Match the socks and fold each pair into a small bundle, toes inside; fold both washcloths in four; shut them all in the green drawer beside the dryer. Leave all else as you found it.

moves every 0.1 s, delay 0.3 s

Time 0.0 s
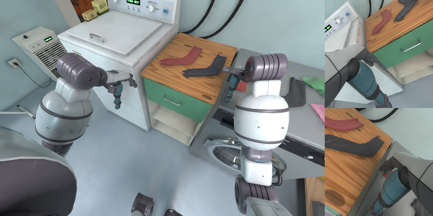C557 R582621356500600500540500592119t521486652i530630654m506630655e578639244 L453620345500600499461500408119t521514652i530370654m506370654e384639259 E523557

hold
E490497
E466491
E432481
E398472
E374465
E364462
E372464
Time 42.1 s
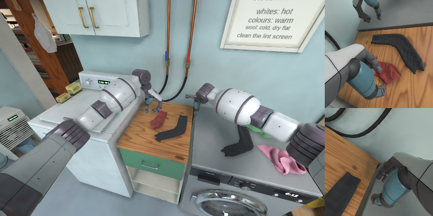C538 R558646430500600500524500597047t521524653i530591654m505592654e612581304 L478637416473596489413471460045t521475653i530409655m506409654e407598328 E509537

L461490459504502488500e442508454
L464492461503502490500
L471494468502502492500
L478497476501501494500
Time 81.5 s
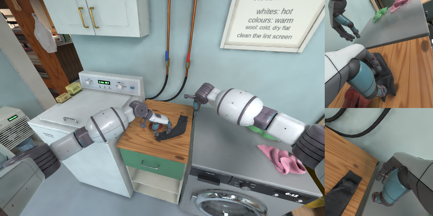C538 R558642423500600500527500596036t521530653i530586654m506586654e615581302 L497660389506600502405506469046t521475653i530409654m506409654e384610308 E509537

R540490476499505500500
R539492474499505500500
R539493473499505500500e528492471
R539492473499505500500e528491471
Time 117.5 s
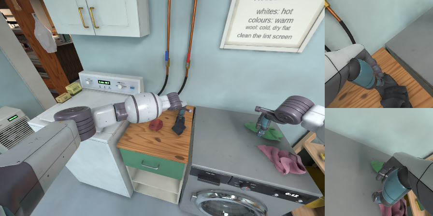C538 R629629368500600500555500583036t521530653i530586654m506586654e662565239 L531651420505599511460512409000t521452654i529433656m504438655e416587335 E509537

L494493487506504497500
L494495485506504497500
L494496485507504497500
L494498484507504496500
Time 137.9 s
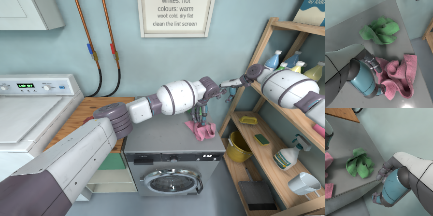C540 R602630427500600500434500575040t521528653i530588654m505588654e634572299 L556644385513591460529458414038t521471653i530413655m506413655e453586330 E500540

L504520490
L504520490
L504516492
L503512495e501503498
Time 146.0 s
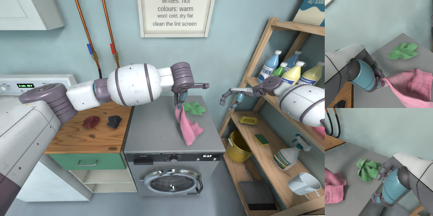C540 R600631408452586485469499595040t521528653i530588654m505588654e647577280 L520609385500600502498502400000t522456654i530439654m506439653e406566330 E500540

R479507475497508513500 L488470502502501500500e489483498
R480507477497507512500 L488472502502501500500e489483498
R484506481497505509500 L491478502502501500500e491487498
R488504487498503507500 L493484501501501500500
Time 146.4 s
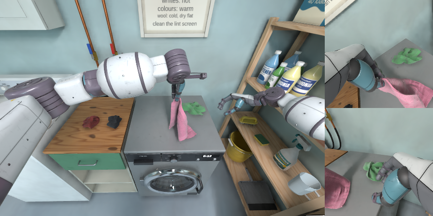C540 R593632398435575488480499598040t521528653i530588654m505588654e652580269 L515597386501600506496506400000t522456654i530439654m506439653e402560329 E500540

R494502494499502504500 L496492501
R498502498
L501500501
R500500500
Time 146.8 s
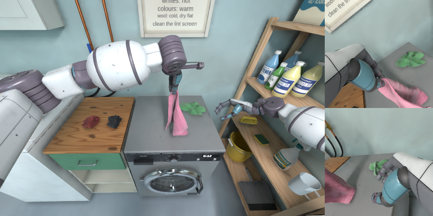C540 R585634391425566491488500599040t521528653i530588654m505588654e656581261 L512587386501600508495508401000t522456654i530439654m506439653e398555328 E500540

hold
hold
hold
R499500500
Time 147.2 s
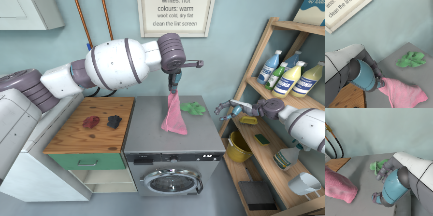C541 R585634390424564491489500599040t521528653i530588654m505588654e656581260 L511586387501600508494508401000t522456654i530439654m506439653e398554328 E500540

hold
hold
hold
hold
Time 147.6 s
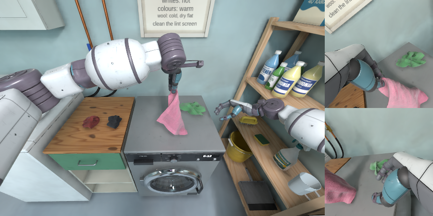C540 R585634390424564491489500599040t521528653i530588654m505588654e656581260 L511586387501600508494508401000t522456654i530439654m506439653e398554328 E500540

hold
hold
hold
hold
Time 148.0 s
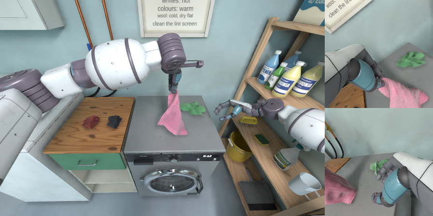C540 R584634390424564491489500599040t521528653i530588654m505588654e656581260 L511586387501600508494508401000t522456654i530439654m506439653e398554328 E500540

hold
hold
hold
hold
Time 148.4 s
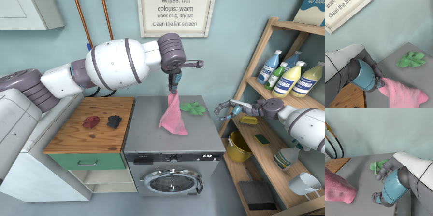C540 R584634390424564491489500599040t521528653i530588654m505588654e656581260 L511586387501600508494508401000t522456654i530439654m506439653e398554328 E500540

hold
hold
hold
hold
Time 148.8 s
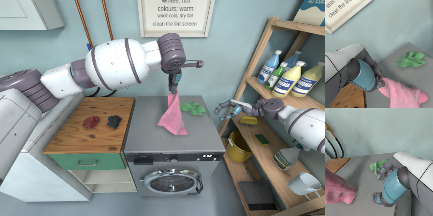C540 R584634390424564491489500599040t521528653i530588654m505588654e656581260 L511586387501600508494508401000t522456654i530439654m506439653e398554328 E500540

hold
hold
hold
hold
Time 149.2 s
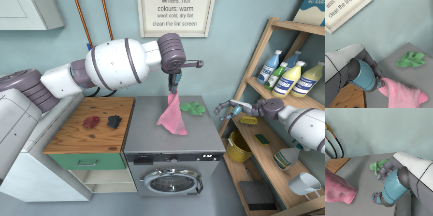C540 R584634390424564491489500599040t521528653i530588654m505588654e656581260 L511586387501600508494508401000t522456654i530439654m506439653e398554328 E500540

hold
hold
hold
hold
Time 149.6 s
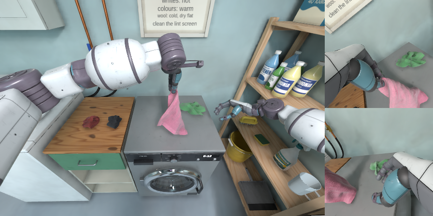C540 R584634390424564491489500599040t521528653i530588654m505588654e656581260 L511586387501600508494508401000t522456654i530439654m506439653e398554328 E500540

hold
hold
hold
hold
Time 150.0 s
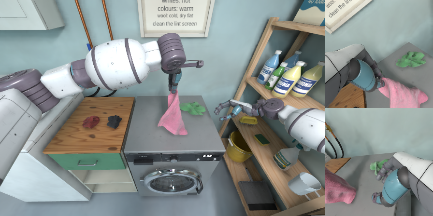C540 R584634390424564491489500599040t521528653i530588654m505588654e656581260 L511586387501600508494508401000t522456654i530439654m506439653e398554328 E500540

hold
hold
hold
hold
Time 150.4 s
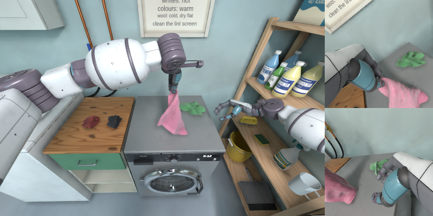C540 R584634390424564491489500599040t521528653i530588654m505588654e656581260 L511586387501600508494508401000t522456654i530439654m506439653e398554328 E500540

hold
hold
hold
hold
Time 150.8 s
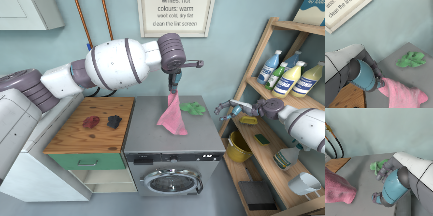C540 R584634390424564491489500599040t521528653i530588654m505588654e656581260 L511586387501600508494508401000t522456654i530439654m506439653e398554328 E500540

hold
hold
hold
hold
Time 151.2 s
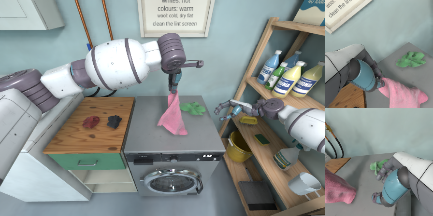C540 R584634390424564491489500599040t521528653i530588654m505588654e656581260 L511586387501600508494508401000t522456654i530439654m506439653e398554328 E500540

hold
hold
hold
R499499499 L498499500500498500500
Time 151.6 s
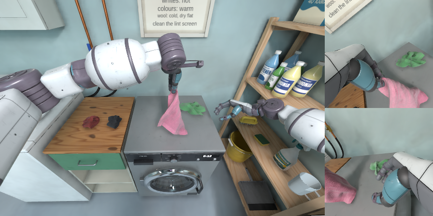C540 R584634390424564491489500599040t521528653i530588654m505588654e656581260 L511586387501600508494508401000t522456654i530439654m506439653e398554328 E500540

R497499499500501500500 L497498500500495500500
R495498498500502500500 L495496500500491500500
R493498497500502500500e503493497 L494495500500489500500
R493497497500503500500 L493494500499487500500
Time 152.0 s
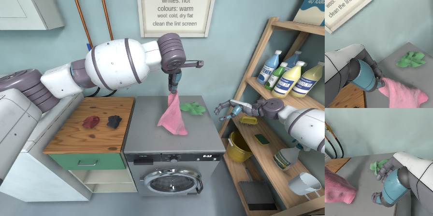C540 R584634390424564491489500599040t521528653i530588654m505588654e656581260 L511586387501600508495508400000t522456654i530439654m506439653e398554328 E500540

R492497497500503500500 L492494500499486500500
R491497496500503500500 L492494500499485500500
R491497496500503500500 L492494500499484500500e510493504
R491497495500503500500 L493494500499484500500e509484504
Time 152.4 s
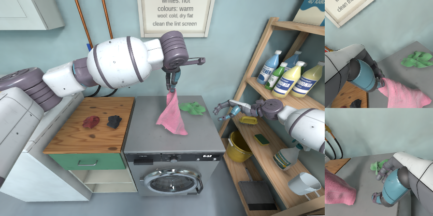C540 R582633389424564493491500600040t521528653i530588654m505588654e657579259 L509585387500600508509508401000t522456654i530439654m506438653e400554329 E500540

R491497495500503500500 L493495500499485500500e507476503
R491498495500503500500 L493496500498485500500e507473503
R491497495500503500500 L493495500498485500500e508472502
R491498495500503500500 L494496501499485500500e509473502
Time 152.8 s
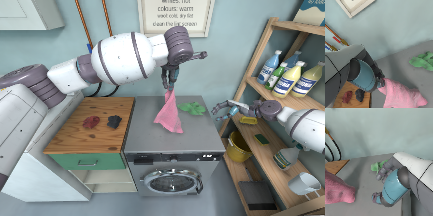C541 R578632388424564497496500600040t521528653i530588654m505588654e658577258 L505583387499600506530506405000t522456654i530439654m506439653e403551330 E500540

R490496495500503500500 L494496501499485500500e509474501
R490498494500503500500 L494498500499485500500e509476501
R490497495500503500500 L494498500499485500500e509476501
R491498494500504500500 L494498500499484500500e511476501
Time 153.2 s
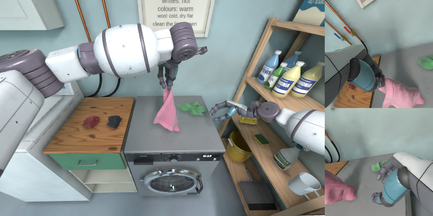C540 R575631386423564500500500600040t521528653i530588654m505588654e659575256 L503581387499600504549504413000t522456654i530439654m506439653e406540331 E500540

R491497494500504500500 L494499500499484499500e510477500
R490496494500504500500 L494497501500485499500e510476499
R489497493500503500500 L494498500500485500500e511478499
R489497493500503500500 L495499500499485500500e512478499
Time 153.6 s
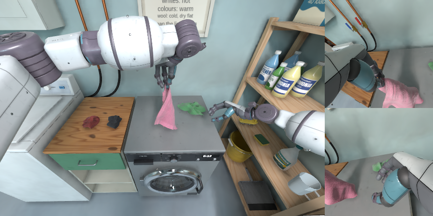C540 R571630384424564503505500600040t521528653i530588654m505588654e660572255 L500580387498600502567503426000t522456654i530439654m506439653e409531332 E500540

R490496493500504500500 L496499500499485500500e512478498
R490497493500504500500 L496499501499485499500e512478498
R489497492500504500500 L495498500500485499500e512479498
R489497492500503500500 L495499500500485500500e513480498
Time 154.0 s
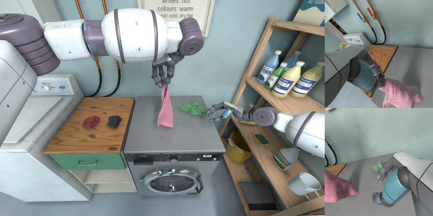C540 R567629382424564507510500600040t521528653i530588654m505588654e661569254 L498580387499600502581502442000t522456654i530439654m506439653e413522331 E500540

R489496492500504500500 L495498500499485500500e513480497
R489497492500504500500 L496498501499484500500e514479496
R489498491500504500500 L496499501499485499500e513480496
R490498492500503500500 L497499501500486499500e513481496
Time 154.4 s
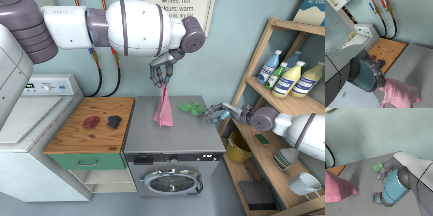C540 R562627379424564512515500599040t521528653i530588654m505588654e662568253 L496579387499600501592501460000t522456654i530439654m506439653e417513330 E500540

R491497493500503500500 L497500500500487500500e512483496
R492497495500502500500 L498499500500490500500e512486497
R495499496500502500500 L498500500500493500500e508489497
R497498498
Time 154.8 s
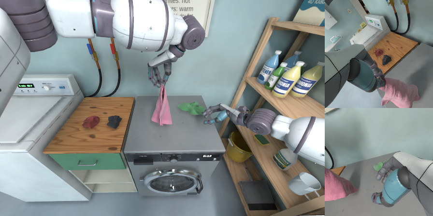C540 R558627376425564516521500598040t521528653i530588654m505588654e662570251 L494579387500600500598500480000t522456654i530439654m506439653e422506329 E500540

hold
L500500500499500500500
hold
hold
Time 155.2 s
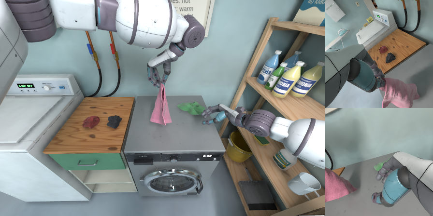C540 R556626374426564518523500597040t521528653i530588654m505588654e662572251 L494579387500600501600500491000t522456654i530439654m506439653e426501327 E500540

hold
L500500500
hold
hold
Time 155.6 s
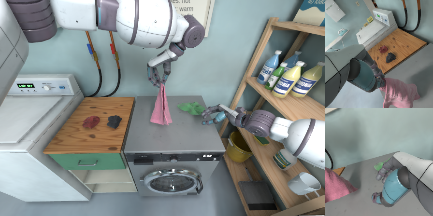C541 R556626374425564518523500597040t521528653i530588654m505588654e662572250 L494579387500600500600500491000t522456654i530439654m506439653e426501327 E500540

hold
hold
hold
hold
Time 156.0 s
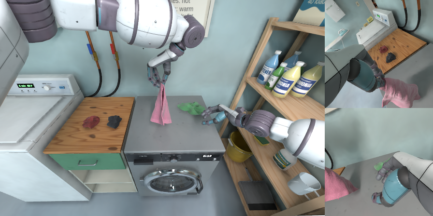C540 R556626374425564518523500597040t521528653i530588654m505588654e662572251 L494579387500600500600500491000t522456654i530439654m506439653e426501328 E500540

hold
R495498495500503500500
R489495488500506500500
R481491481500510500500e500508495
